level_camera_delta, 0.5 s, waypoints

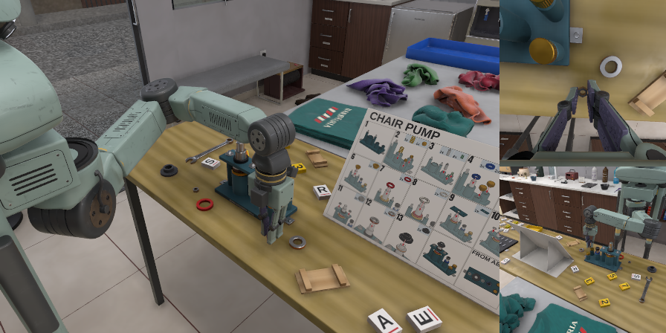R 33 557 594, 0 100 0, 75 0 -66, 15. Base. Camera 598, -1 54 84, 100 2 0

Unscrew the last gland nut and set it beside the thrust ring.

R500521500500501500510 B500500500
